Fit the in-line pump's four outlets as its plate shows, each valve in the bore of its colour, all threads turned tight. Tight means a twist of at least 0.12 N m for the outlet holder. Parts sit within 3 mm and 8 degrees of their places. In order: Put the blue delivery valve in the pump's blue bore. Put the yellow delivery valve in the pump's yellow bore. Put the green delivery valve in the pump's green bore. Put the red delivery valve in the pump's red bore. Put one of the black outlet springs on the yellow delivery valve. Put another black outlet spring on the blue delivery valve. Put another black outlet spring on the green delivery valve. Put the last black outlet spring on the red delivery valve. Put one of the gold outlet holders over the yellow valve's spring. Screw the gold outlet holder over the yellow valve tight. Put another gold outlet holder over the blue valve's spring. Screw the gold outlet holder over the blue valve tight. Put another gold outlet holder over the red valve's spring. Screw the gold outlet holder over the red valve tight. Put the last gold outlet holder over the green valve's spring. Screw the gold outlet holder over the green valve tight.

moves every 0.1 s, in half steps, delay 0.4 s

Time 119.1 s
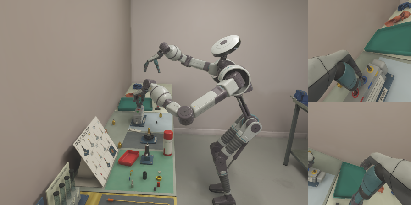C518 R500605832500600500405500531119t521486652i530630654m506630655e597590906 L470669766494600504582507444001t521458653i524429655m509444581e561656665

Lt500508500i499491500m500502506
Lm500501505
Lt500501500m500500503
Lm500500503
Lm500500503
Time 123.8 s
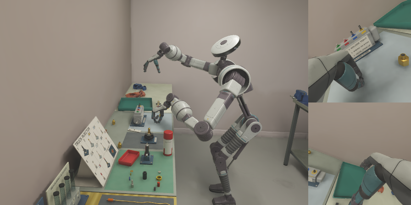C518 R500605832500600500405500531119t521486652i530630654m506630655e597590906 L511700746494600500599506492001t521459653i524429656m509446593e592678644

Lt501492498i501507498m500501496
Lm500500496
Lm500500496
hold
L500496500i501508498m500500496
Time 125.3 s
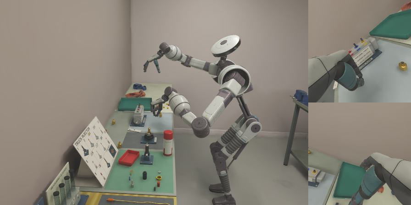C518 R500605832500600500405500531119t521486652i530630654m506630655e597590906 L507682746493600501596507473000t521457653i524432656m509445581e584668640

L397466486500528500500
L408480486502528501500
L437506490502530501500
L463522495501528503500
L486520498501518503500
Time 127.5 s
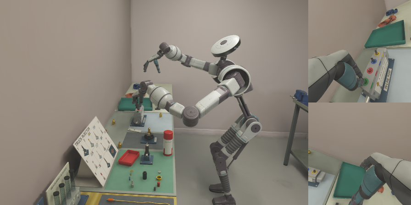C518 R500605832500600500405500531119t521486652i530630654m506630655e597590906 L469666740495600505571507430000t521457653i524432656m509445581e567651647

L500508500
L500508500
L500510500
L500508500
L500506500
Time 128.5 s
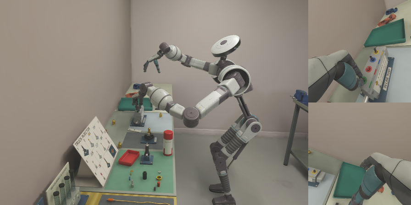C518 R500605832500600500405500531119t521486652i530630654m506630655e597590906 L469669741495600505571507430000t521457653i524432656m509445581e568653647

L500498500
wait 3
Lt501495499i501506498
Lt500498500i500502500
Lt500501500i500499500
hold
Li500499500
Lt500501500
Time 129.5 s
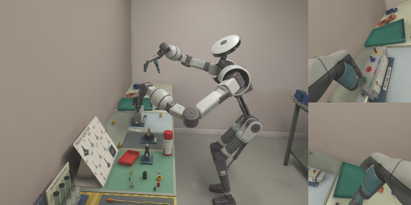C518 R500605832500600500405500531119t521486652i530630654m506630655e597590906 L469669741494600505571507430000t521458654i524432656m509445581e568653647

Lt500503500i499497500
Lt500506500i499493499m500500503
Lt501508500i499489499m500500507
Lt501509499i499488499
Lt500506500m500499505
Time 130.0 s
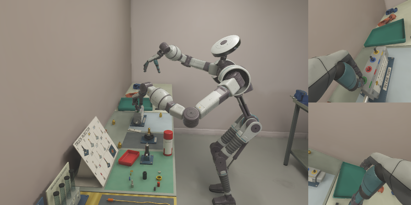C518 R500605832500600500405500531119t521486652i530630654m506630655e597590906 L469669741494600505571507430002t521459654i524430656m509445581e568653647

Lt499502500m500500503
L500496500t500499500m500500503
L500480496500498500500t500498500
L499462487500496500500m500500502
L493462456500492500500
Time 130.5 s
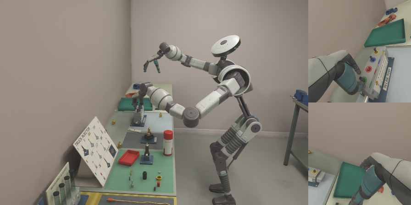C518 R500605832500600500405500531119t521486652i530630654m506630655e597590906 L469669741494600505571507430019t522470653i523417655m509445588e568653647

L490474424500490500500
L486492396501488498500m500500501e528482445
L486500387501488498500
L485506384500486500500
L486512387500488500500
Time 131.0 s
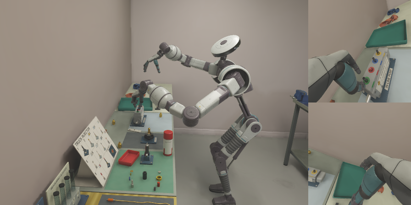C518 R500605832500600500405500531119t521486652i530630654m506630655e597590906 L468663737494600505573507432018t521468653i523415655m509445592e568651645

L486514387498488499500
L486512387498488499500
L485512384500486500500
L485514384500486500500e536486457
L484512386500486500500
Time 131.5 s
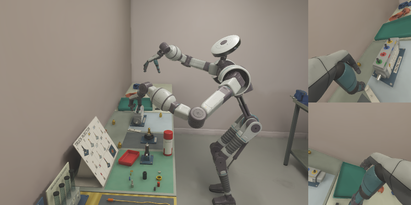C518 R500605832500600500405500531119t521486652i530630654m506630655e597590906 L465663712494600505580507440018t521468653i523415655m509445593e577648631

L486510387499488502500
L486512387500488500500
L486514387498488499500
L484512386498486499500
L487512385499486502500
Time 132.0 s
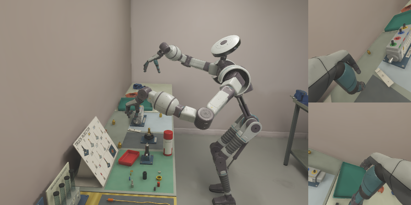C518 R500605832500600500405500531119t521486652i530630654m506630655e597590906 L461666680494600504587507450018t521468653i523415655m509445593e585645621

L491512385499486502500e521484477
L495512387500488500500e520482478
L501512387498488499500
L508514386498486499500
L516514387497486501500
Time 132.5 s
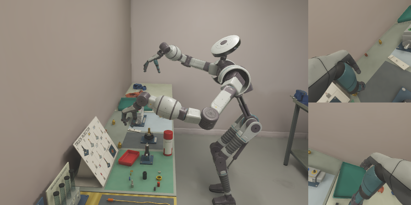C518 R500605832500600500405500531119t521486652i530630654m506630655e597590906 L457669651494600503592507460018t521468653i523415655m509445593e591642615

L522512385499488502500
L529512388500488500500
L536512392500486500500
L542512394498486499500
L546512394498488499500e547476466
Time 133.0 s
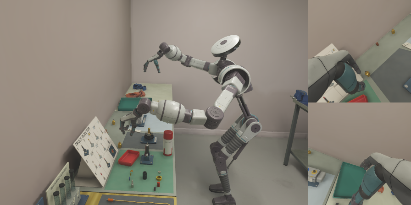C518 R500606832500600500405500531119t521486652i530630654m506630655e597590906 L458672622494600502595507471018t521468653i523415655m509445593e597639609

L548512394500488500500e544478469
L549512397500486500500e542482473
L549512397500486500500e541484476
L547512396500488500500
L548512394500488500500
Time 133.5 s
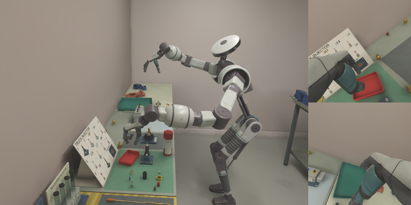C518 R500605832500600500405500531119t521486652i530630654m506630655e597590906 L468675594493600501598507482018t521468653i523415655m509445593e607635602

L547512396498488499500
L548512394498486499500
L549512397498486499500
L549512397500486500500
L547514396500488500500
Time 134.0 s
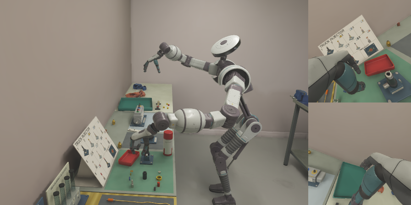C518 R500605832500600500405500531119t521486652i530630654m506630655e597590906 L480678568493600501599507493018t521468653i523415655m509445593e617631596

L547516396498488499500
L547518398498488499500
L543520407498486499500
L534524421498486499500
L524528445498486499500
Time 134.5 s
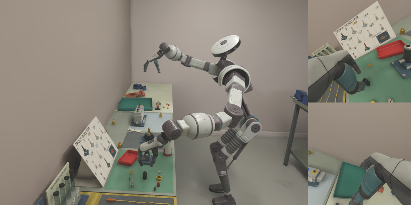C518 R500605832500600500405500531119t521486652i530630654m506630655e597590906 L492682541493600501600507504018t521468653i523415655m509445593e620629595

L515528465498488499500
L507520484
hold
hold
hold
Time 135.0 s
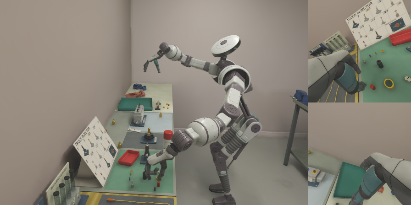C518 R500605832500600500405500531119t521486652i530630654m506630655e597590906 L503687520493600500599507516018t521468653i523415655m509445593e615629597

L497510501
L496522500
L496532500
L498530499
L498526499
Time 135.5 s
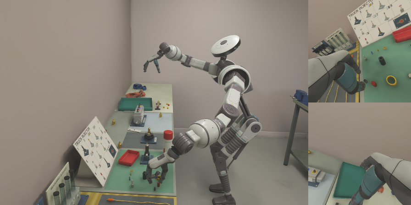C518 R500605832500600500405500531119t521486652i530630654m506630655e597590906 L504690518493600499598507518018t521468653i523415655m509445593e614630597

L500524500
L500518500
L501514498
L500508500
hold
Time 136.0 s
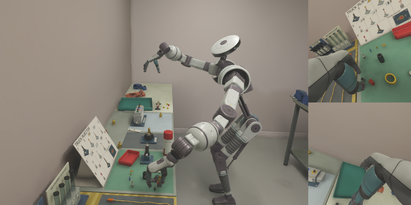C518 R500606832500600500405500531119t521486652i530630654m506630655e597590906 L503696518493600499598507518018t521468653i523415655m509445593e611632599

hold
hold
Lt500496500i500503500
Lt500494500i500505500
hold
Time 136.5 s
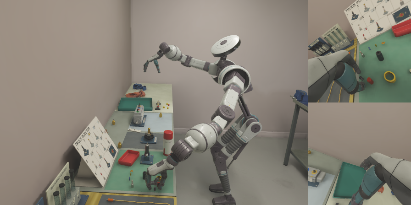C518 R500605832500600500405500531119t521486652i530630654m506630655e597590906 L503699518493600499598507518018t521468653i523415655m509445593e609633600

Lt500495500i501505500
Lt500495500i501505500
Lt500495500i501505500
Lt500495500i500505500
Lt500495500i500505500
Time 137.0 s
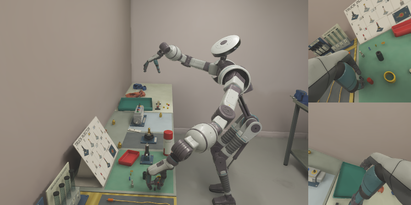C518 R500605832500600500405500531119t521486652i530630654m506630655e597590906 L503699518493600499598507518010t522463653i523420655m509445593e609633600

Lt499495500i500505500
Lt499497500i500503500
Lt500497499i500503499m500500499
Lt501494498i501506498m500501496
hold
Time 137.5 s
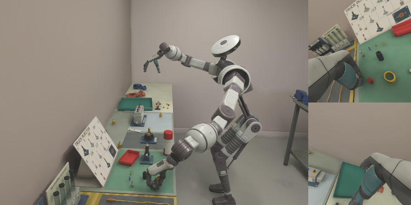C518 R500605832500600500405500531119t521486652i530630654m506630655e597590906 L503699518493600499598507518000t522456654i524427655m509445593e609633600

Lt501492498i501507498m500500496
Lm500500496
Lm500500496
Lm500500496
L500496500
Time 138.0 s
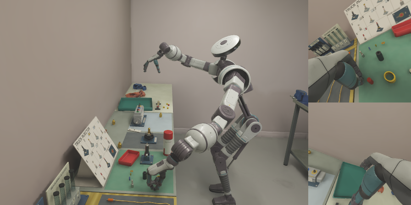C518 R500605832500600500405500531119t521486652i530630654m506630655e597590906 L503699518493600499598507518000t521454653i524429655m509446589e610633600

L500478500t502493498m500500497e515486491
L501456503500502500500
L503428508500506500500m500499498
L500412520500508500500
L499402537499508502500
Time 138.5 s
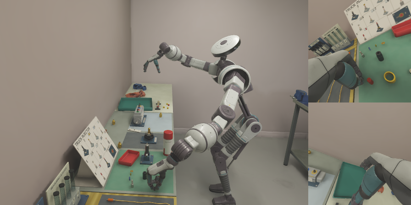C518 R500605832500600500405500531119t521486652i530630654m506630655e597590906 L503699518493600499598507518000t521454654i524428655m509446583e610633600

L500410559500506500500
L502426581502506501500
L500442596502508501500
L498464608502508501500e567426472
L499478613502508501500
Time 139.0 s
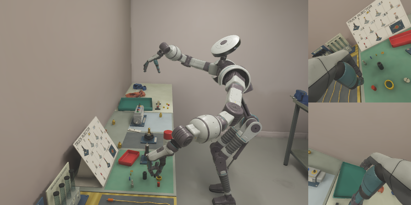C518 R500606832500600500405500531119t521486652i530630654m506630655e597590906 L503679523493600498599507513000t522454654i524428655m509445581e619626594

L500488616504508500500
L499490617504508500500
L497492617504508502500
L498492615504508502500
L498492615502508501500
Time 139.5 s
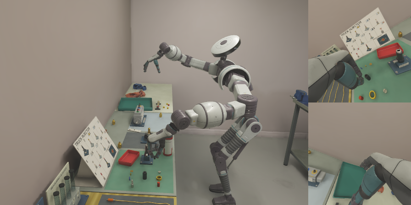C518 R500606832500600500405500531119t521486652i530630654m506630655e597591906 L503668546493600497599507508000t522454654i524428655m509445581e638610586

L498492615502508501500
L497492617502508501500
L498490615503508499500
L498492615503508499500
L496492614502506501500
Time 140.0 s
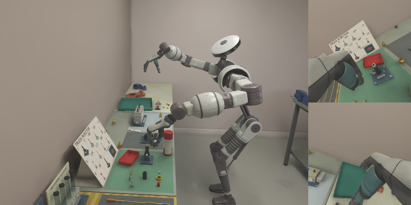C518 R500605832500600500405500531119t521486652i530630654m506630655e597590906 L502666579493600499600507500000t522454654i524428655m509445581e642592585

L495492616502506501500
L495490616502508501500
L493490617502508501500
L489492615500508500500e466624513
L486494616501508498500
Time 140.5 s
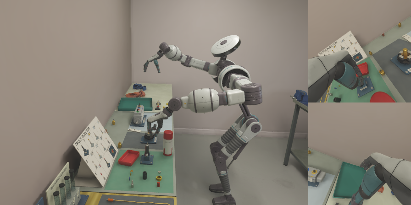C518 R500605832500600500405500531119t521486652i530630654m506630655e597590906 L502664608493600500600507495000t522454654i524428655m509445581e642592586

L483490615500508500500
L480494616500508500500
L478490615500508500500
L476492616501508498500
L473490612500508500500
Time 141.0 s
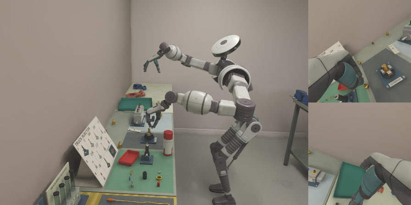C518 R500605832500600501405500531119t521486652i530630654m506630655e597590906 L499662637493600501599507488000t522454654i524428655m509445581e636617588

L469492611500508500500
L469492611500508500500
L468492613500508500500
L470492614499508502500
L471492612499508502500
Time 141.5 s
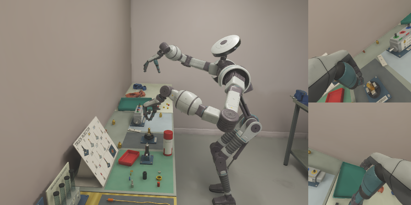C518 R500605832500600501405500531119t521486652i530630654m506630655e597590906 L493659666493600501598507481000t522454654i524428655m509445581e617639599

L471492612500508500500e422522569
L469490611500506500500e423516571
L469490611500506500500e426514575
L471492612502508501500e431512577
L471492612502508501500
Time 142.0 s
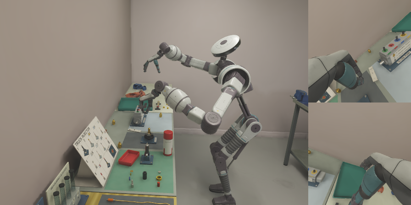C518 R500605832500600501405500531119t521486652i530630654m506630655e597590906 L485657694493600501596507475000t522454654i524428655m509445581e596650616

L471492612499508502500
L469494611499508502500
L469502611499508502500
L471510607502506501500
L477528593502506501500
